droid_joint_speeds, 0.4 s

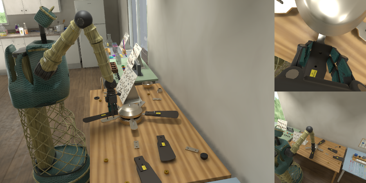R joints 141 18 -8 128 -41 -13 4, 546 -360 877, 1 0 -100, 31 -95 0, 53. Torso joints 663. Base. Camera 534 -1983 1708, 12 92 -39, 99 -14 -4

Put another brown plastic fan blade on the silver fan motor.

[-0.03, -0.05, -0.01, 0.02, 0.00, 0.07, 0.03, 0.61, 0.000, 0.000, 0.000, 0.000]
